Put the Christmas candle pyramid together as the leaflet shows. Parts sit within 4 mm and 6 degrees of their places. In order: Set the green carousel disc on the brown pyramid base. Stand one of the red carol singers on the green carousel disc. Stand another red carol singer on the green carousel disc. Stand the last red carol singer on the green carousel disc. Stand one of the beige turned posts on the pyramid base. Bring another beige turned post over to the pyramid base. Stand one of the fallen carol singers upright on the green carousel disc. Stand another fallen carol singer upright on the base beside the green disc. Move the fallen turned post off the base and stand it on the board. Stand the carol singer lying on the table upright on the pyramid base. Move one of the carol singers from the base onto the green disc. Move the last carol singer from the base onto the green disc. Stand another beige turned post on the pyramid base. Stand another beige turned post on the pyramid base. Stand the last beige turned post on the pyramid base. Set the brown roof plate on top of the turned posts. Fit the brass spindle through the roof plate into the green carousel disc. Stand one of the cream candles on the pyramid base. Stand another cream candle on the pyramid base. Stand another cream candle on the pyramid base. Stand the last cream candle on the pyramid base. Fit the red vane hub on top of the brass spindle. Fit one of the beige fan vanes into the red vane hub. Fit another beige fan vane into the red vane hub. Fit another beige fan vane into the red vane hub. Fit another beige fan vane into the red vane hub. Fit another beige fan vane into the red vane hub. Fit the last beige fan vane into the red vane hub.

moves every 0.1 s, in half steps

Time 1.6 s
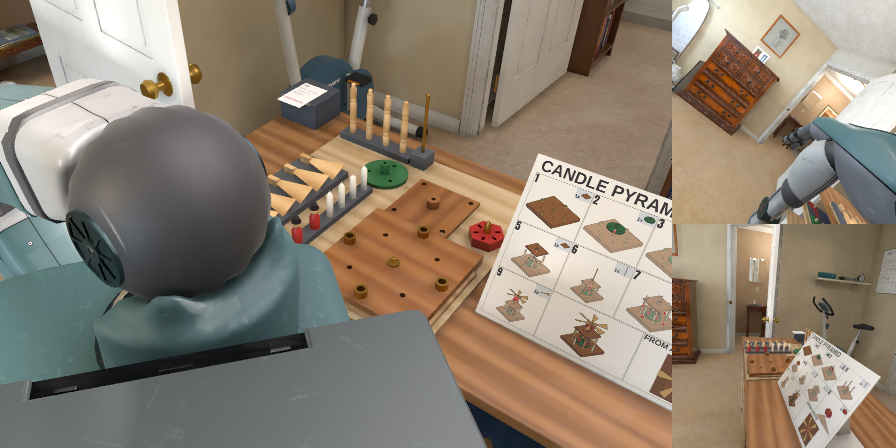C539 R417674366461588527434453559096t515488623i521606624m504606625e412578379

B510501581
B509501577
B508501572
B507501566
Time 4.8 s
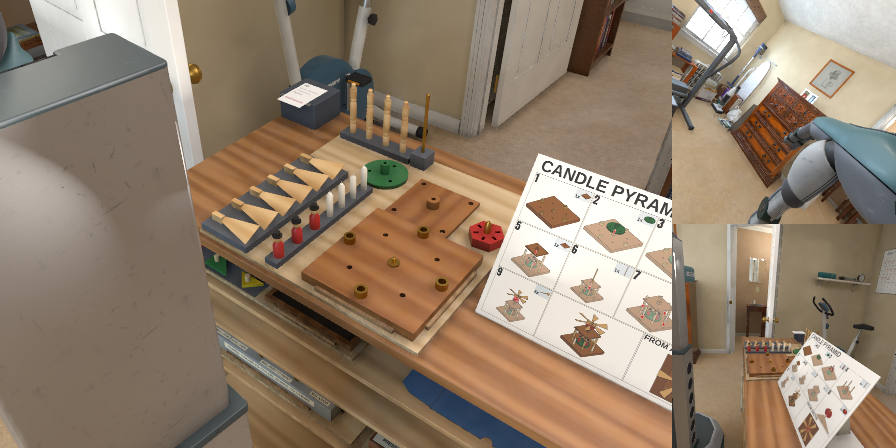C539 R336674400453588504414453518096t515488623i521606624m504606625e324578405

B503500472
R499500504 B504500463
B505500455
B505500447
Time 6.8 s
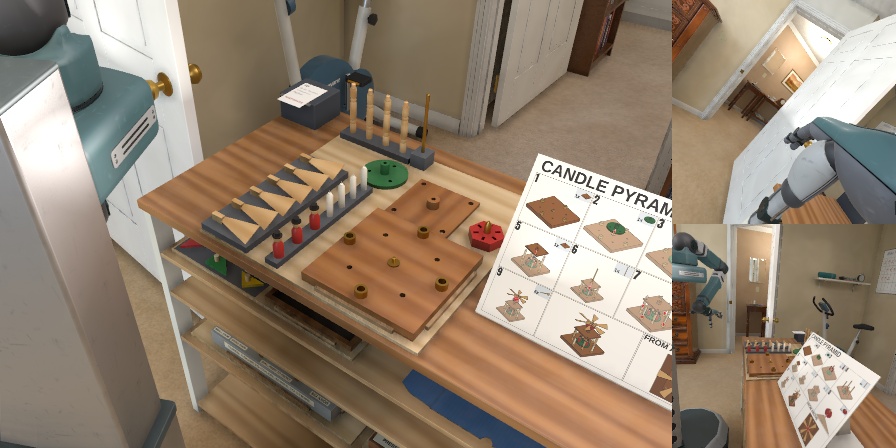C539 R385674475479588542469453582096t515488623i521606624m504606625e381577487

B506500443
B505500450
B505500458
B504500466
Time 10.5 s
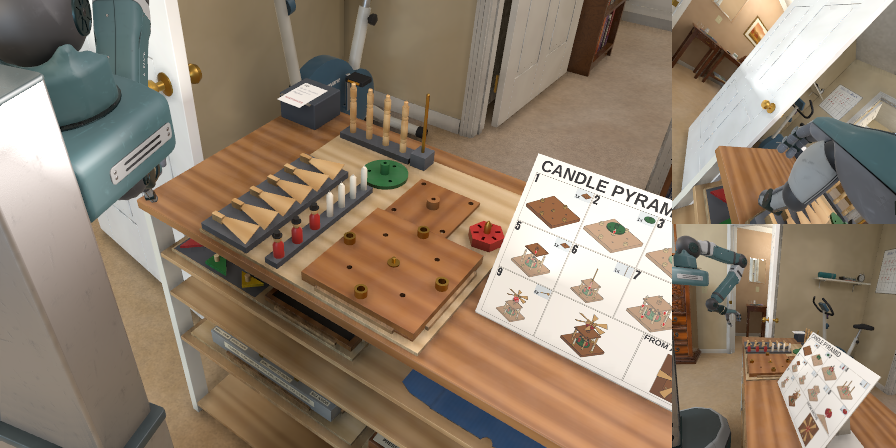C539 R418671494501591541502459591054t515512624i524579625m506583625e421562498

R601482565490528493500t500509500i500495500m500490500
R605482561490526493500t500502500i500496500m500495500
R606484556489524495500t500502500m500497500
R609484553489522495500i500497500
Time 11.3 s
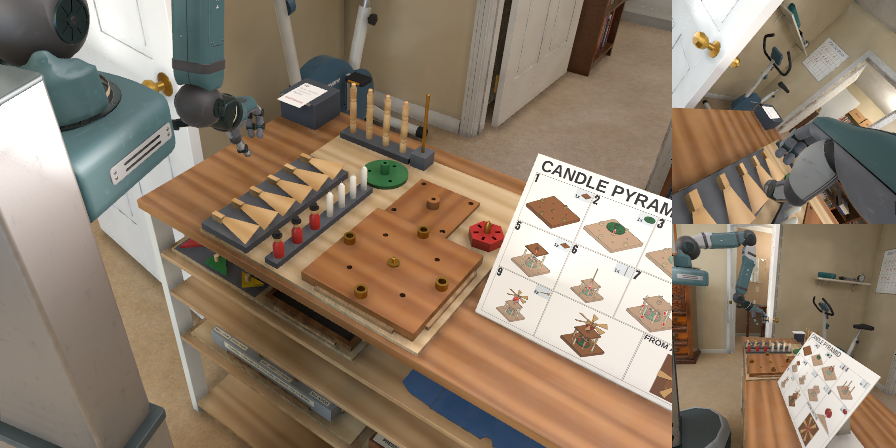C539 R461665517517596523529473592034t515522624i524571625m506572625e451534487

R615488545487514499500m500501500
R615488545487512499500t500499500
R613488546487512499500
R613488546486510500500
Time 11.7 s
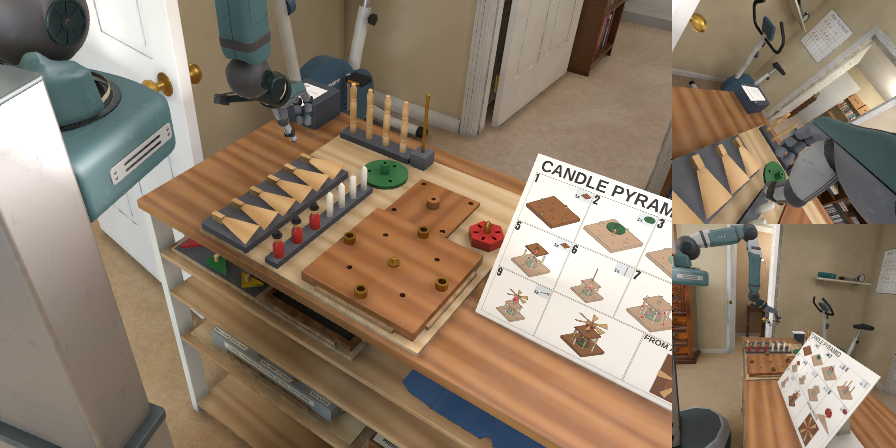C539 R484663526519597512537481591037t515521624i524573625m506573625e460529481

R613488546486508500500
R613488543487508502500
R612488545487506502500
R607488544487506502500
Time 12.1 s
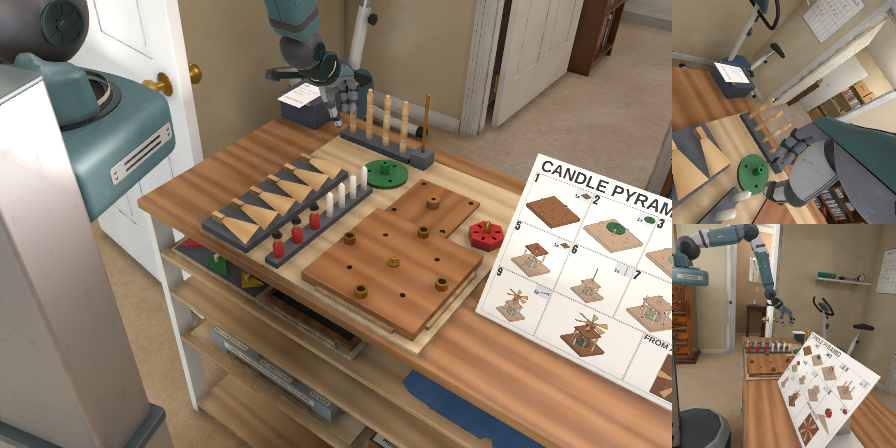C539 R507661536518598501543491590037t515521624i524573625m506573625e467531477

R597490540489504503500
R576492530493502502500
R549494518494502500500
R526496508
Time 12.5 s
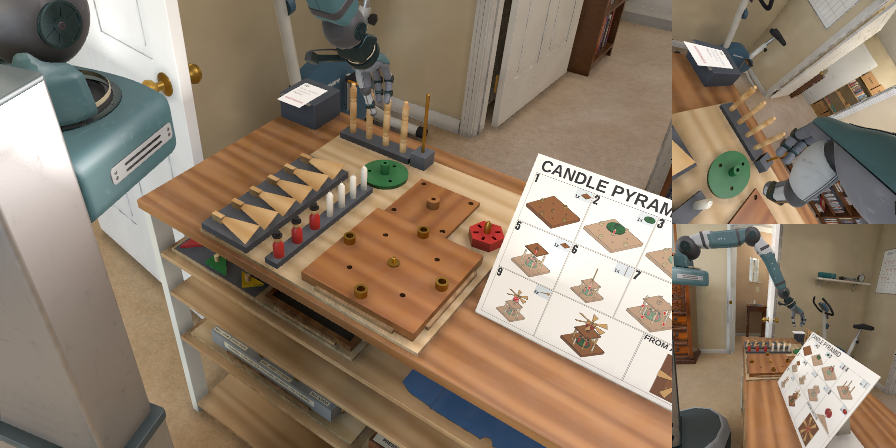C539 R523659542517598494545497589037t515521624i524573625m506573625e471537476

R511498502
R504500501
R501500501500500500500
hold
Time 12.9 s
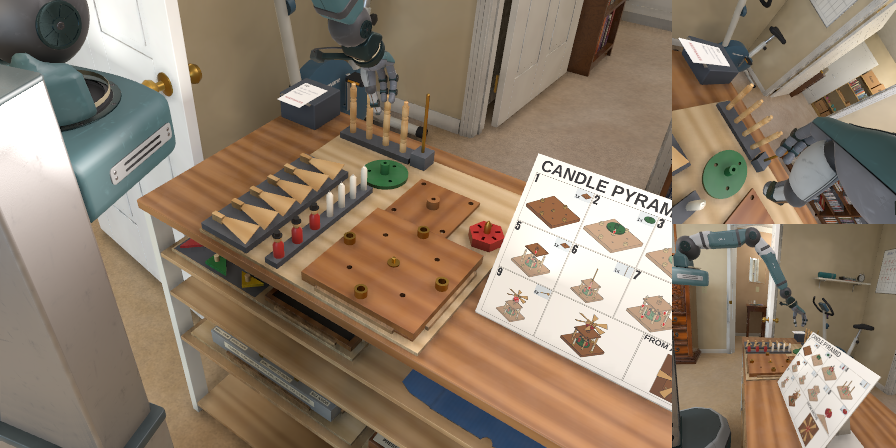C539 R525659543517598494545498589037t515521624i524573625m506573625e472538476

hold
hold
R499502499
R500510500e500510500
R500524500e500524500
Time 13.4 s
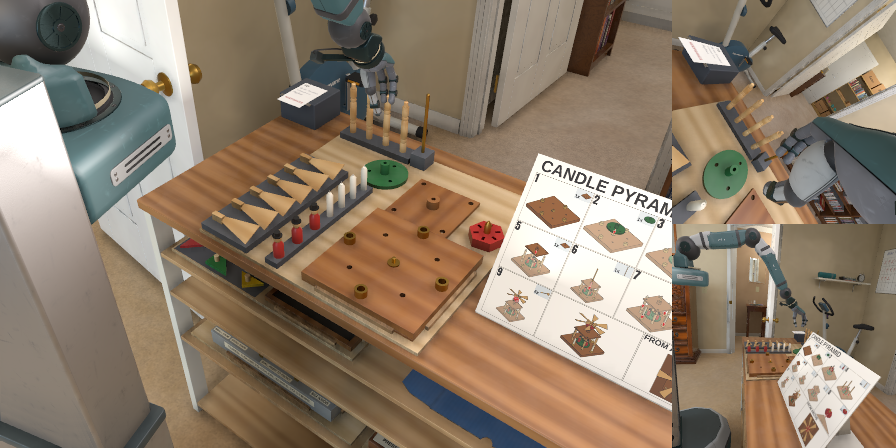C539 R525660543517598494545498589037t515521624i524573625m506573625e472538476

R500538500e500538500
R500550500e501548501
R500552500e501550501
R500546500e500544500
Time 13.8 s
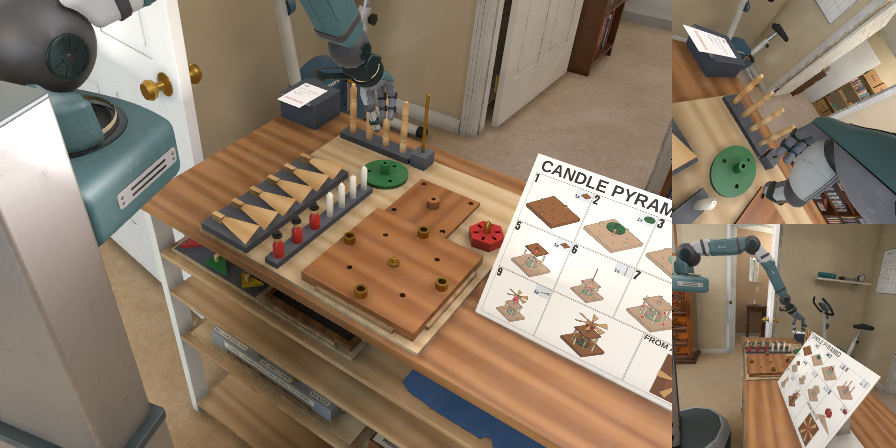C539 R525670543517598494545498589037t515521624i524573625m506573625e472547476

R500540500e500540500
R500536500e499536499
R500538500e500540500
R500540500e500540500
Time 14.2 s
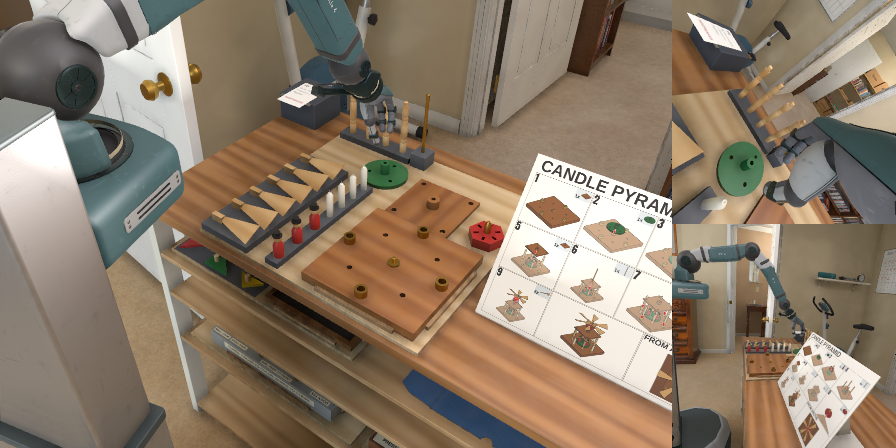C539 R525678543517598494545498589037t515521624i524573625m506573625e472556476

R500540500e500540500
R500540500e500540500
R500534500e499536499
R500522500e497524497
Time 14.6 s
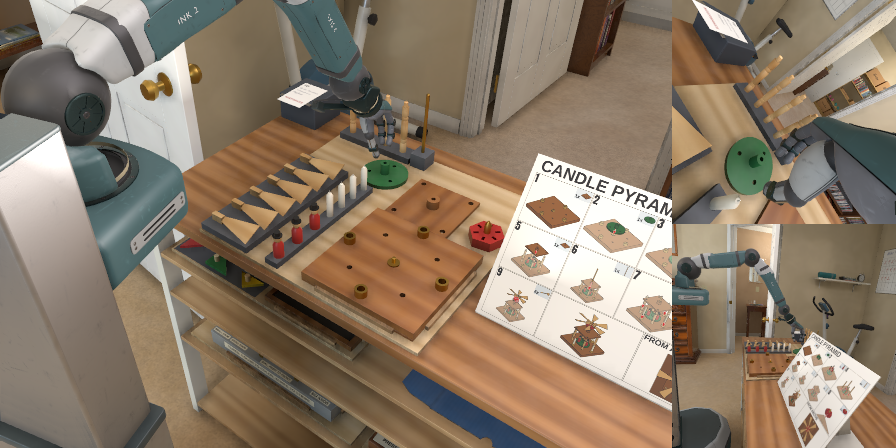C539 R525686543517598494545498589037t515521624i524573625m506573625e472564476

hold
hold
hold
hold
hold
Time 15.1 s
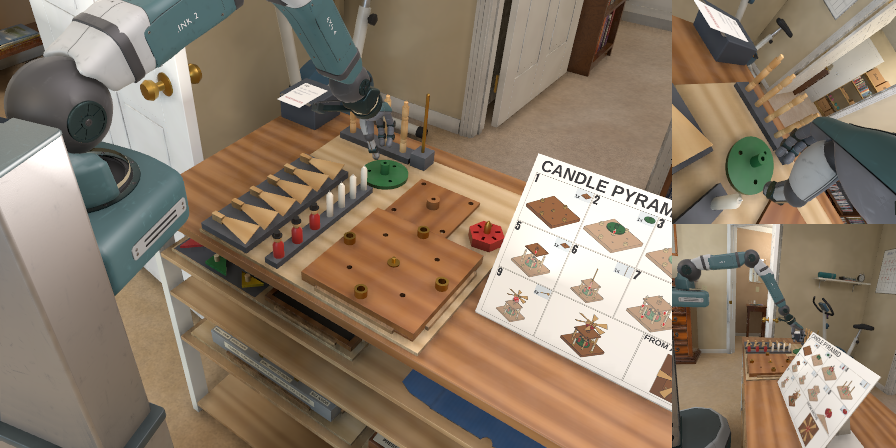C539 R525686543517598494545498589037t515521624i524573625m506573625e472565476

R502506507
R508514515
R515528531
R521540539501500501500
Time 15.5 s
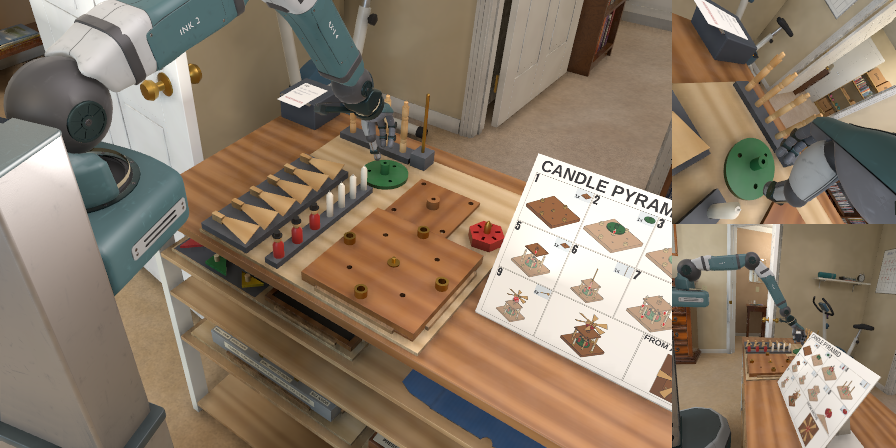C539 R526689546516598494545498589037t515521624i524573625m506573625e472570477

R517550535
R512552522
R505546510
R502540504
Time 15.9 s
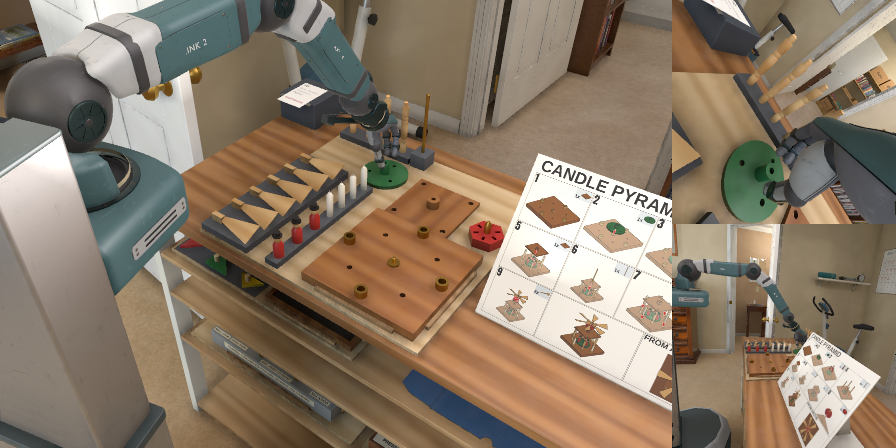C539 R529699551516599494545498589037t515521624i524573625m506573625e473583479

R500528500
R500518500
R500508500
hold
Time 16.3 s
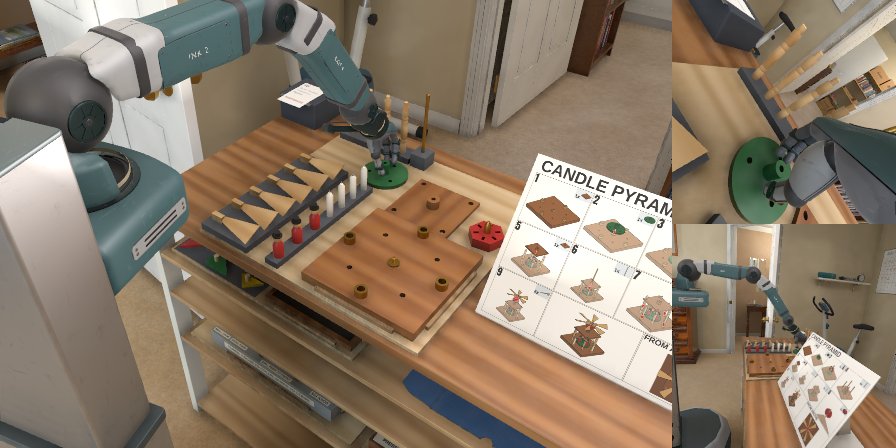C539 R529703551516599495545498589037t515521624i524573625m506573625e473587480

hold
R500502500
hold
hold
hold
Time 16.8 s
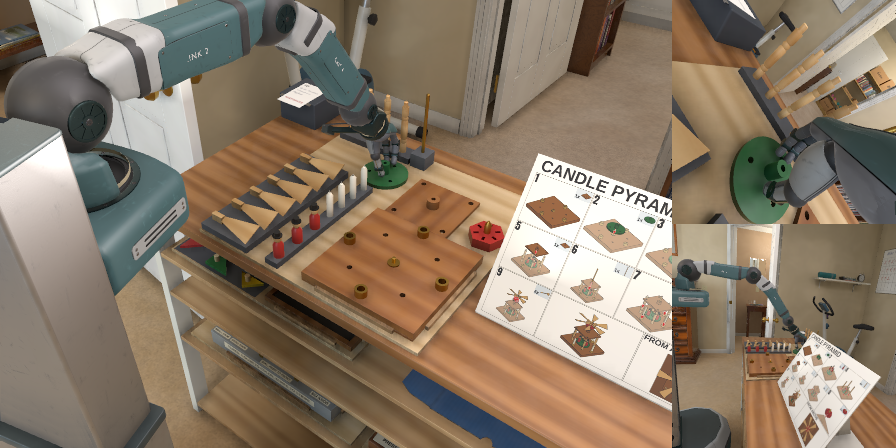C539 R529704551516599495545498589037t515521624i524573625m506573625e473587480

R500500500501502501500t500505500i500495500m500495500
hold
R501502499500502503500t500505500m500495500
Rt500504500i500495500m500495500
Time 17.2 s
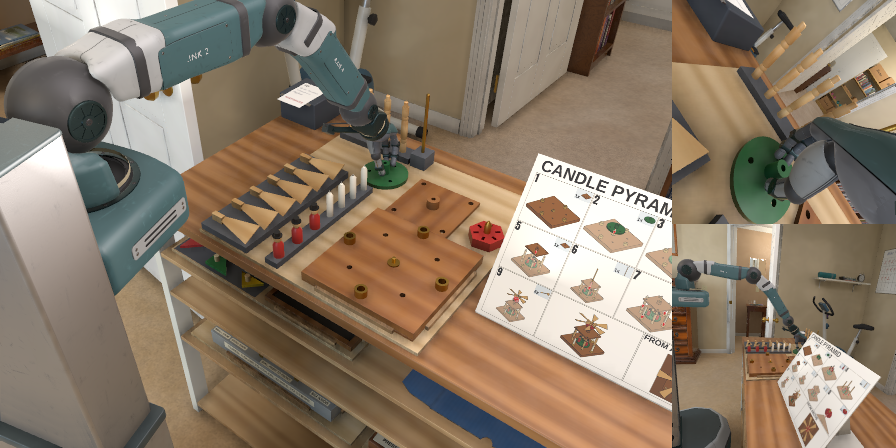C539 R529704551515599495546498589027t515526624i524568625m506567625e473588480

Rt500504500m500495500
Rt500504500i500495500m500495500
Rt500504500i500495500m500495500
Rt500504500i500495500m500495500
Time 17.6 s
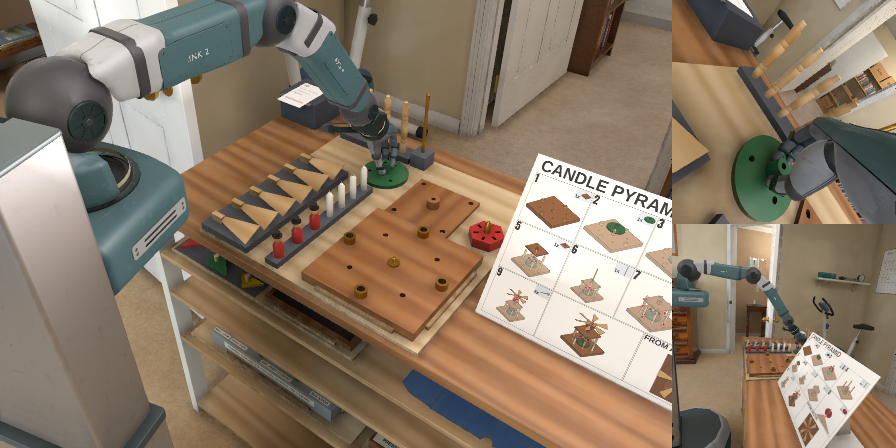C539 R529704551515599495546498589017t515530624i524563625m506561625e473588479

Rt500502500i500495500m500495500
Rt500501500i500499500m500499500
R500500500t500507498i499497499m500498499
Rt501514496i499495498m500496497
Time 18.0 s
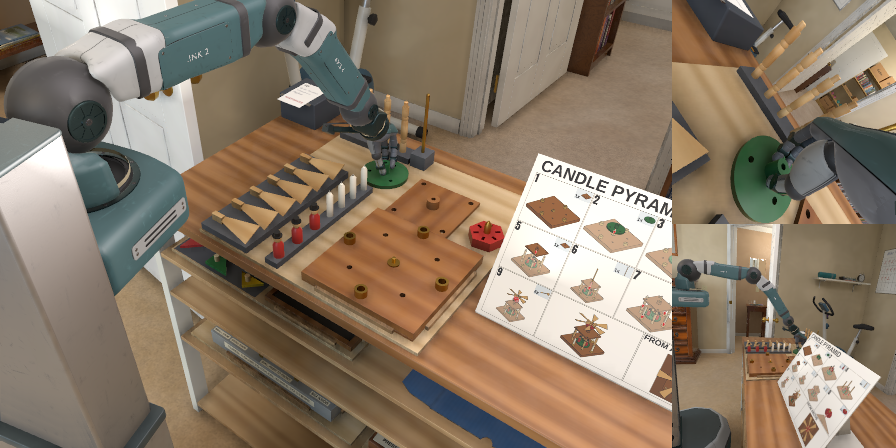C539 R529704551515599495546498589015t515530625i524562626m506559626e473588479

Rt501517494i498492497m500494496
Rt502515495m500494497
Rt502515495i498490497m500494498
Rt501510498i499492498m500496499
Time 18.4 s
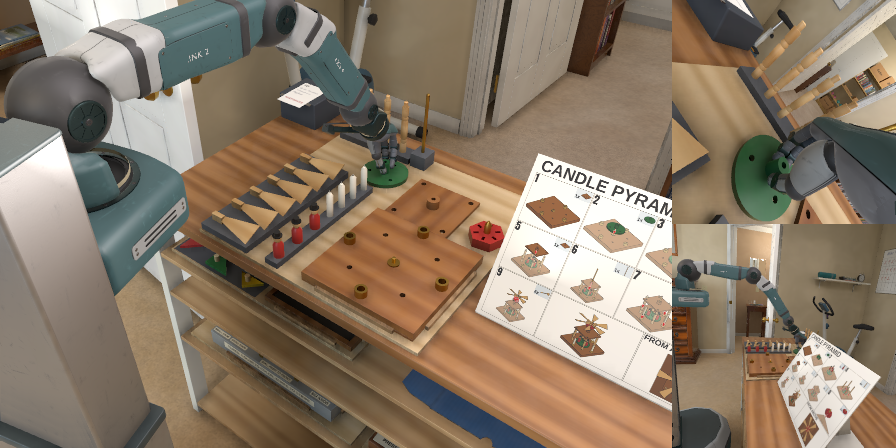C539 R529704551515599495546498589013t515532624i524562626m506558625e473588480

hold
hold
hold
hold
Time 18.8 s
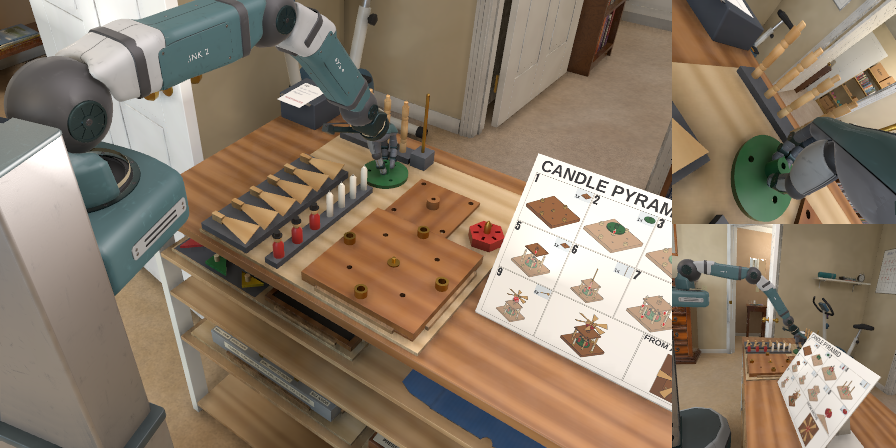C539 R529704551515599495546498589013t515532625i525561626m506558625e473588480

R500490500
R501476496500502500500
R509456479500504500500
R520442456500508500500
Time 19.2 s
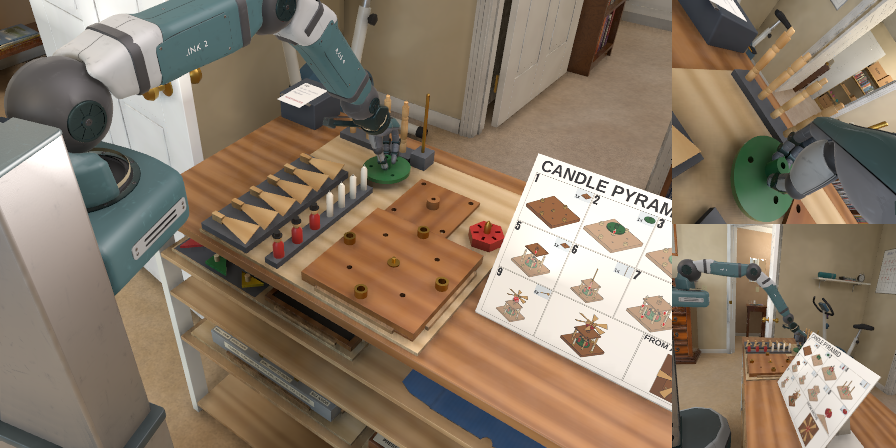C539 R530698548514599495548498588013t515532625i525561626m506558625e474583479

R529442428500512500500
R533450407500514500500t502513496
R524460393500514500500t502514495i498491497m500495498
R512466388500514500500t503516495i498490497
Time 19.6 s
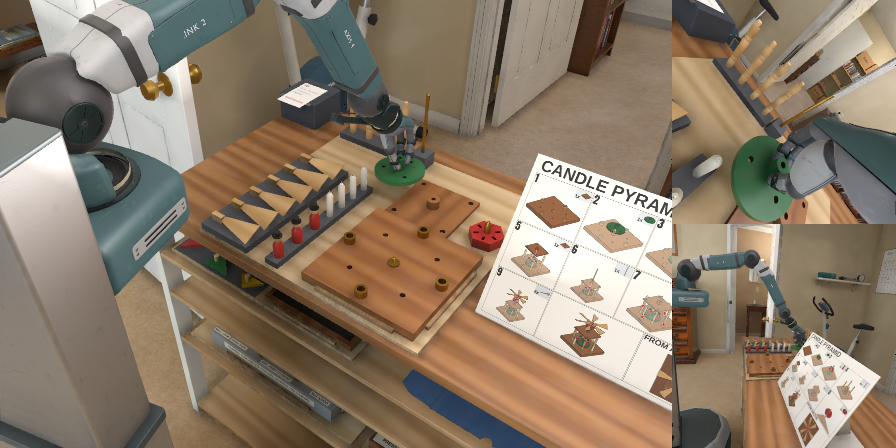C539 R535688529514599494556497583013t515532624i525562626m507558625e477567472

R499472384499514501500
R491476381499514501500m499495498
R487482380499516501500t502515495
R484488380500516500500
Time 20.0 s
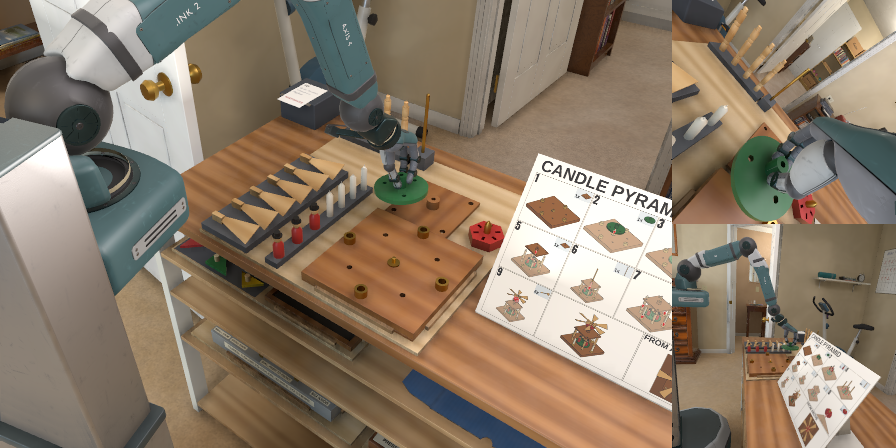C539 R533683506513599492565497576012t516533624i525562626m506557625e480554462

R482492382500516500500
R482498382499518501500
R485506382499518501500
R485518384499518501500i497488496
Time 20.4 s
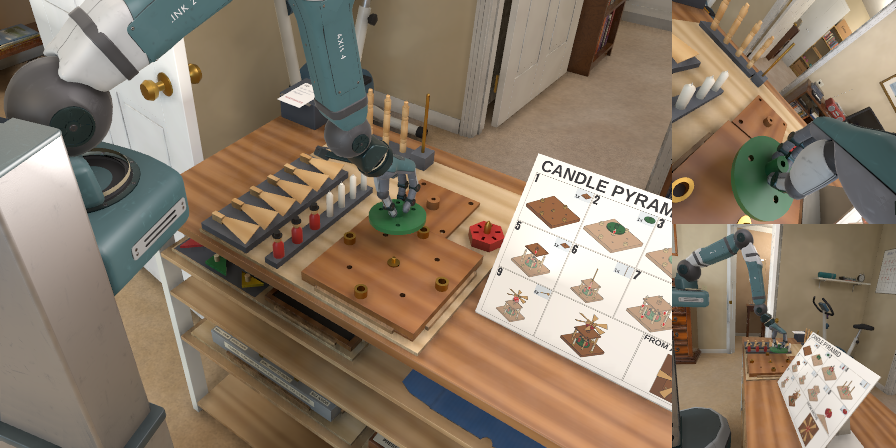C539 R529684482512599491574497567011t516533624i525562626m506557625e482547453

R489534404499516501500
R492544429500512500500t501511496i497489496m500498499
R497540462t501509498i498490497m501499500
R500528486
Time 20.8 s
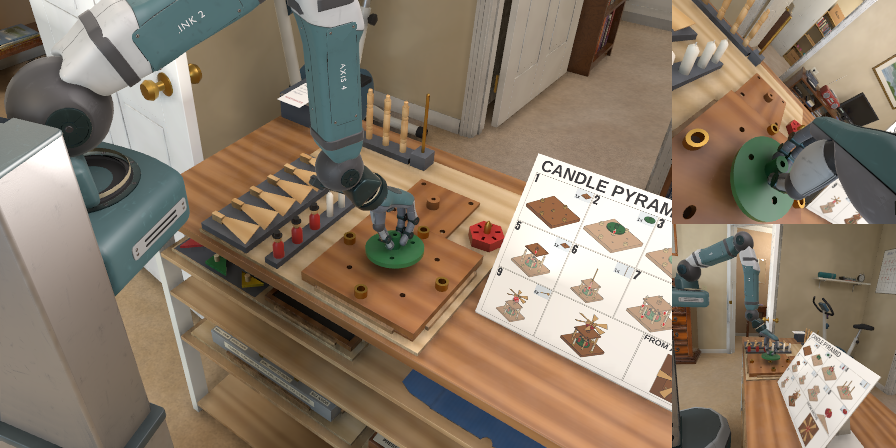C539 R527691470512599490579497562012t515533624i524562626m506557624e488552448

R501514496499500501500
R501506499t502510497
R500502500500500500500
hold
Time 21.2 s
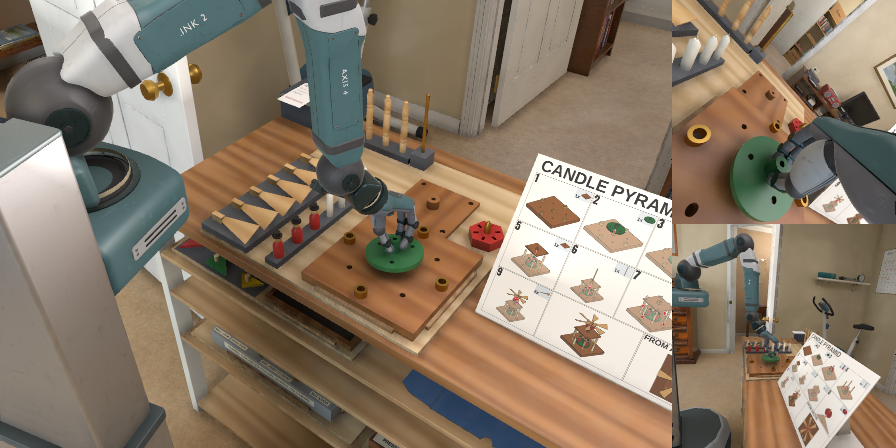C539 R527693470511599490579498562012t516533624i524562626m507557625e489554448

R500500500
hold
hold
R500500497504508501500
R500500497510514504500
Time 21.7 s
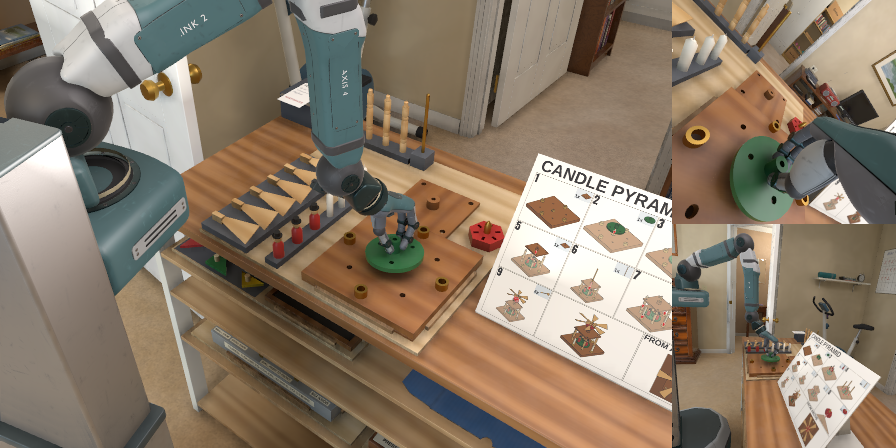C539 R527693469510599491581497559012t516533624i524562626m507557625e489554448

R501500496513518504500
R501500496510516504500
R500500497507510501500
R500500497504506501500
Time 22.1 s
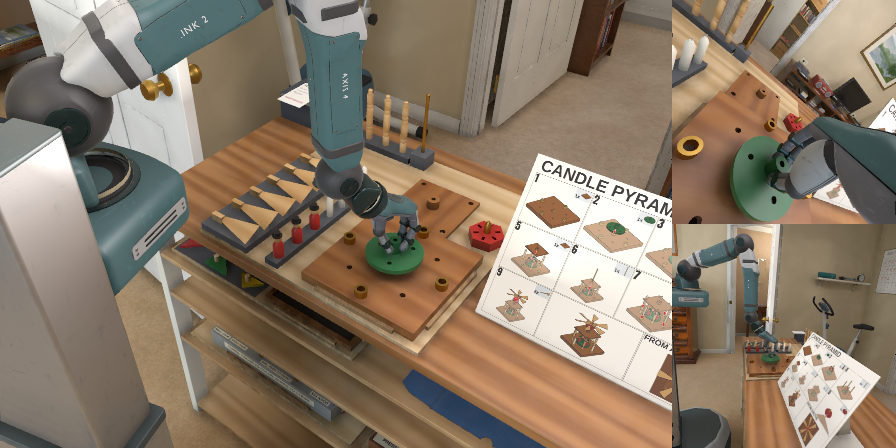C539 R527693469508600497586495551012t516533624i524562626m507557625e489554447

hold
hold
R500500500
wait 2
R500504500
R500508500i498490496m500501500
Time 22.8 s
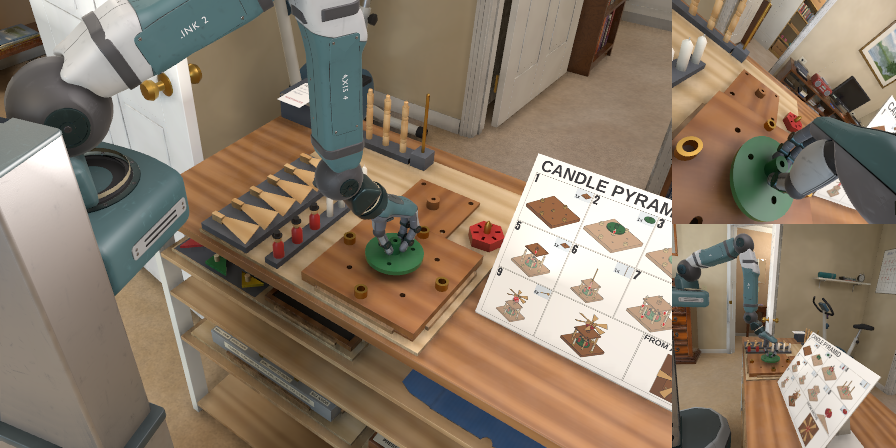C539 R527693469507600497586495550012t516533624i524562626m507557625e490555447

R500512500
R500512500
R500514500
R500514500
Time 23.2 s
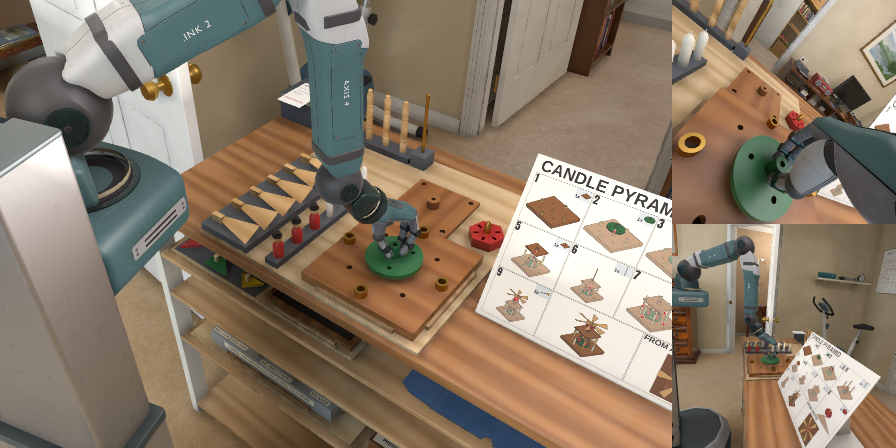C539 R527696469507600497586495550012t515533624i524562626m506558625e491557448

R500512500
hold
hold
hold
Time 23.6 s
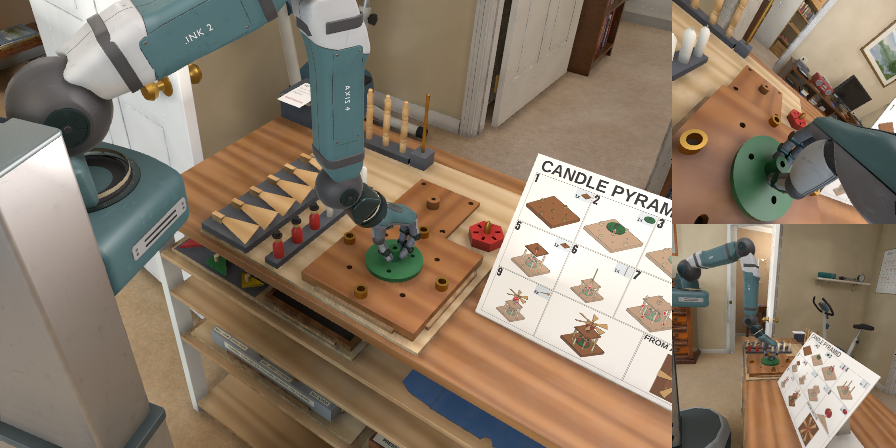C539 R527698469507600497586495550012t515533624i524562625m506558625e491559448

hold
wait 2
R500500497511518505500t502507498i498492498
R501500496526536511500t502505498i498494498
R500500494532544513500t502504499m500501501
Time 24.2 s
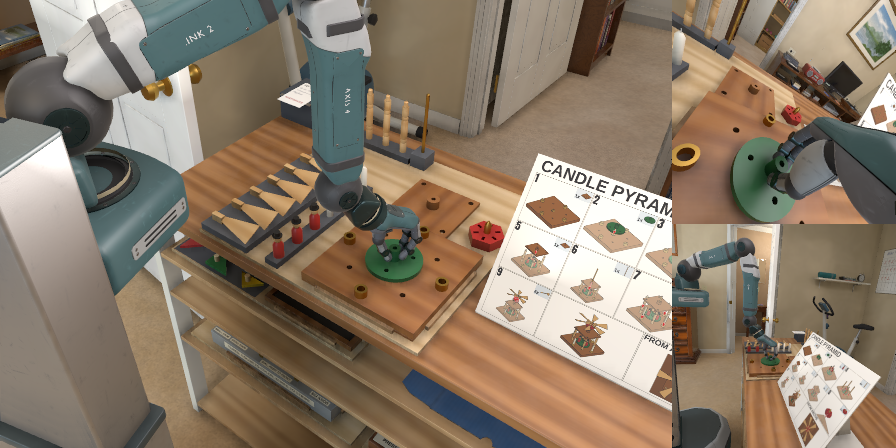C539 R527698469503600508593495535013t516532624i524562626m506558625e492559447

R498500496530540509500i499495499
R498500496520526505500t501504500
R500500497509512503500t501504499i500496499
hold
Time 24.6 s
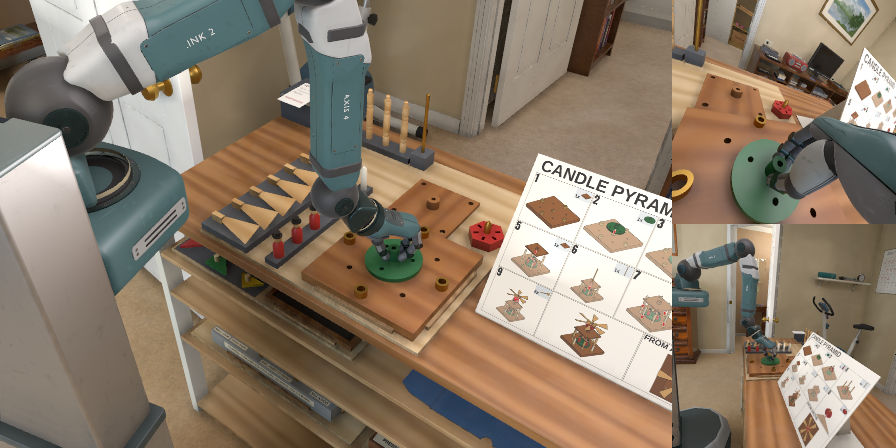C539 R527698468501598520598495519014t516531625i524562626m506559626e493560446

hold
Rt500504499
hold
hold
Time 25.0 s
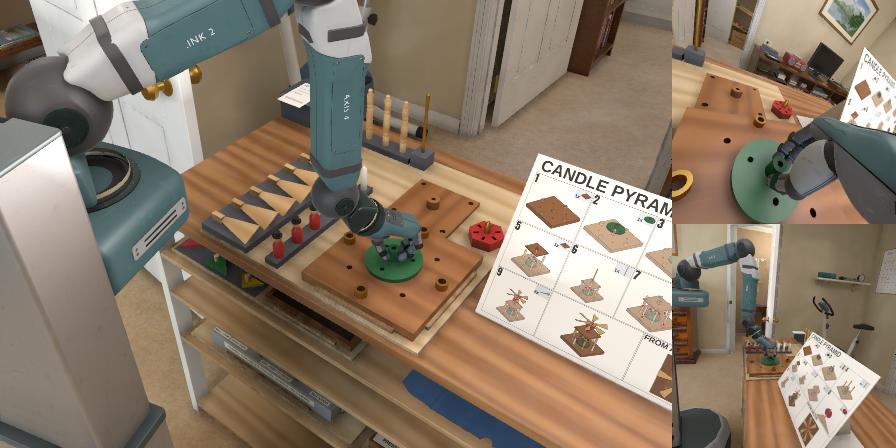C539 R527698468501598520598495519014t515531624i524562626m506559626e493560446

Rt501502500i500498500
Rt501500500i500501500
Rt500498500i500502500m500502500
Rt500496500i500504500m500505500
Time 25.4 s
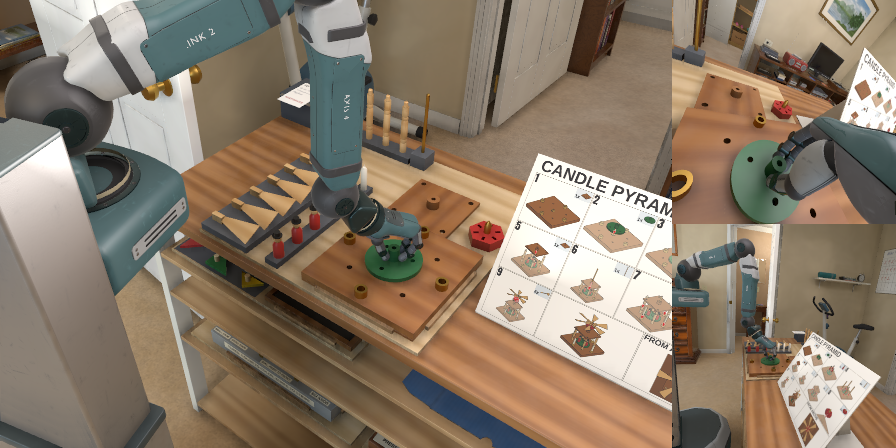C539 R527698468501598520598495519017t516530624i524564626m506560626e493560446

Rt500489500i500510500m500514500
Rt500491500
Rt500494500
hold
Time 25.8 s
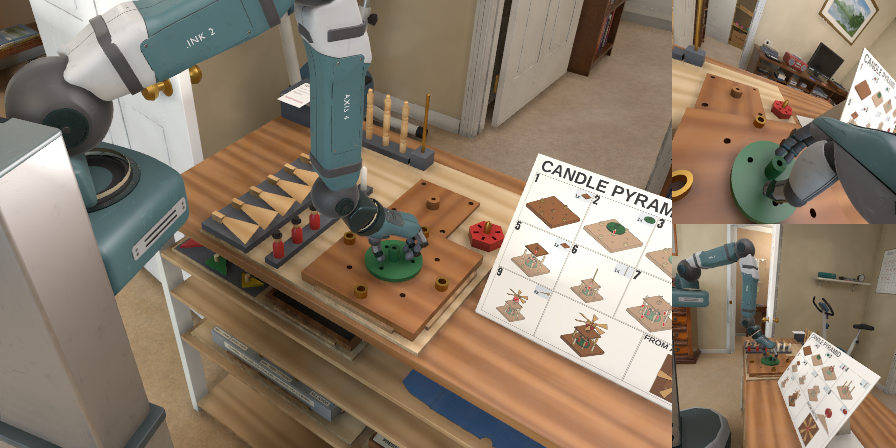C539 R527698468501598520598495519038t516520625i524573626m506573626e493560446

hold
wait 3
R500492500t500503499i499497499m500498499
R500480500t500506499i499496499m500497499
R500468500t500502500i499498500m500499500
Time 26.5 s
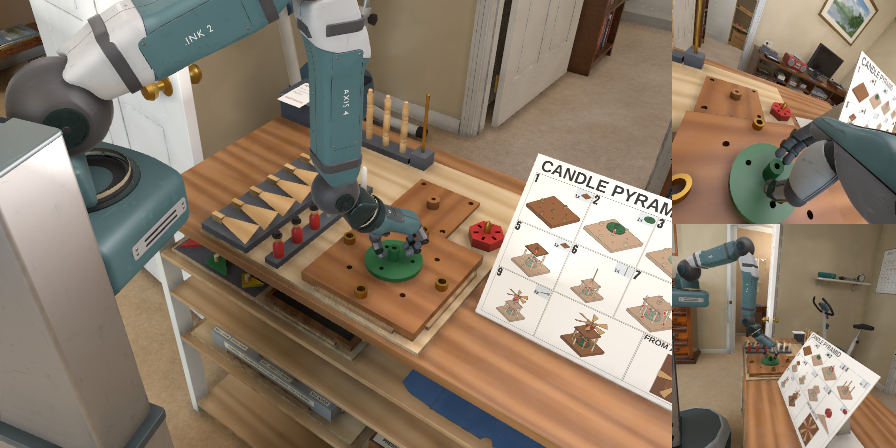C539 R527695469501598520598495519032t516524624i524570625m506571625e492558446

R497458503500498500500t500503500i500498500m500499500
R482446516499492499500m500499500
R466438531496484496500i500498500m500497500
R446444548494474495500t500502500i500498500m500498500
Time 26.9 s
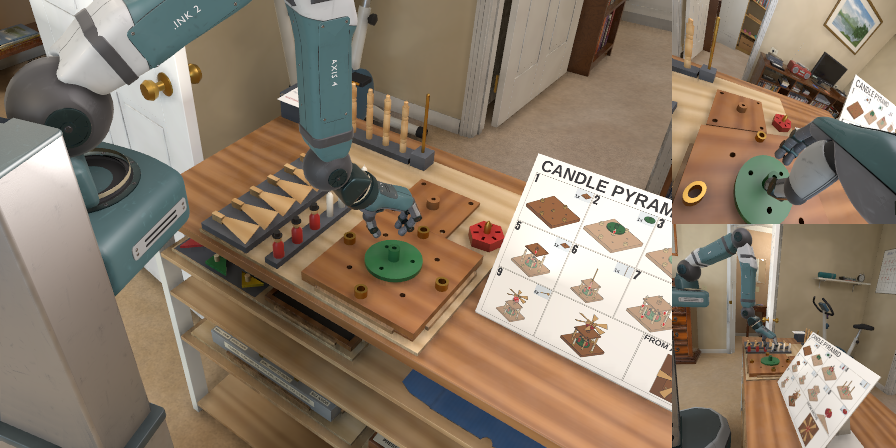C539 R522684472502598518596493527029t516525624i524569625m506569625e487549446

R432456560493468493500t499501500m500498500
R427472566493464493500t500502500
R424482566493464493500t499499500m500500501
R424492566493464493500t500499500m500499500
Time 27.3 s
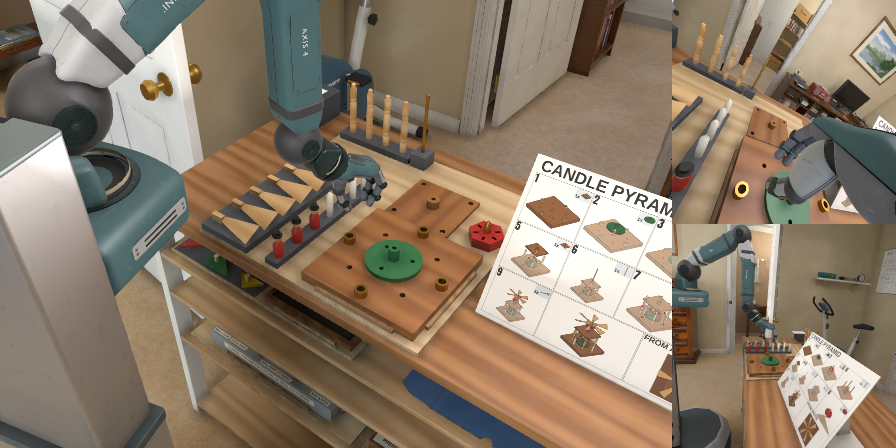C539 R508678485503599513586491551027t515526624i524568625m506569626e477542454

R423502565493464493500
R423516565493464493500
R425528562493464493500
R439542550494470495500
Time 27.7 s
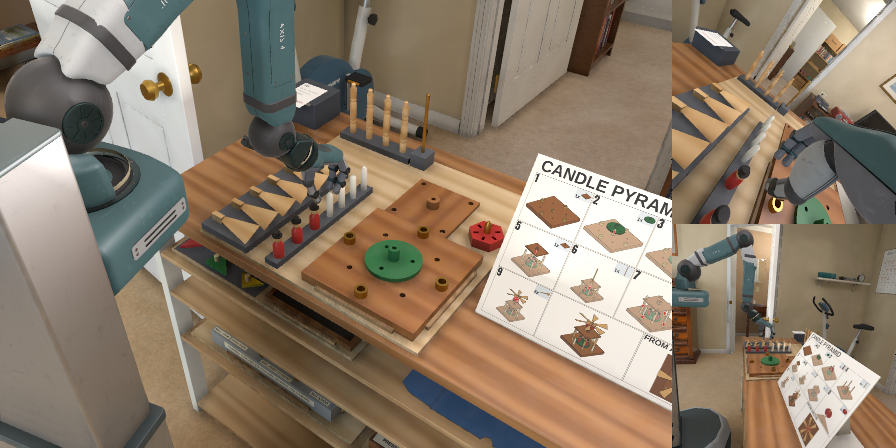C539 R493682497506599508569490571027t515525624i524568625m506567625e470544464

R456552535496478496500
R475554521
R489548509
R497536503
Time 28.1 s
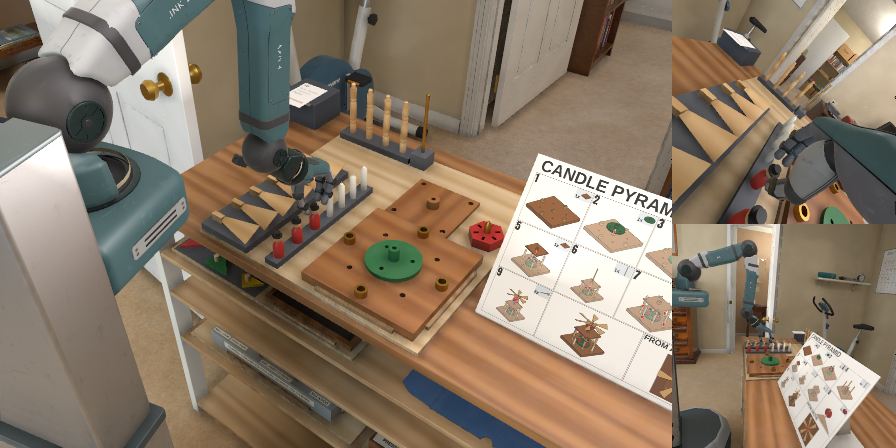C539 R489693500506600507564490576027t515525624i524568625m506567625e470554472

R499526501
R500514500
R500508500
hold
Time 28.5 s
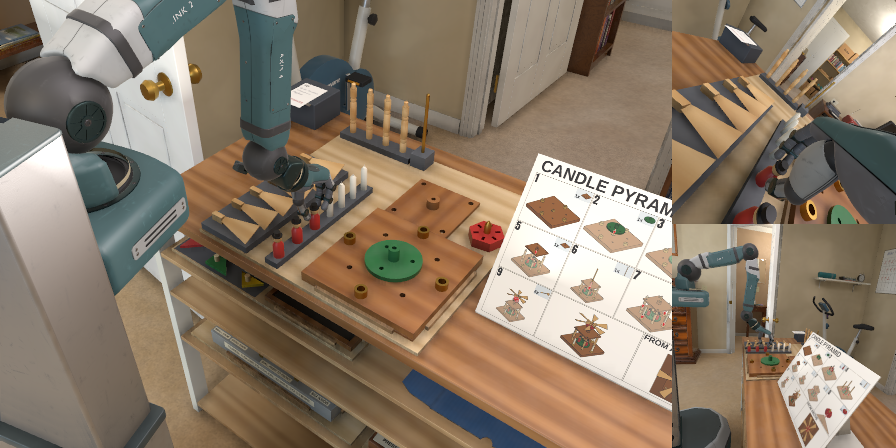C539 R489696500506600508564490576027t515525624i524568625m506567625e471558473

R500500500
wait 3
Rt500504500i500495500m500495500
hold
Ri500495500m500495500
